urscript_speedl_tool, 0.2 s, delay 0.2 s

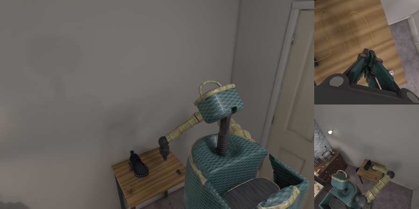R 9 1203 1348, 4 96 28, 99 1 -15, 1. Camera 1313, -2 45 89, 100 5 0

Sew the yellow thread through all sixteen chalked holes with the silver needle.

speedl(in_tool([-0.004, -0.104, -0.028, -0.20, 0.16, 0.61]), a=5)
rq_move(255)
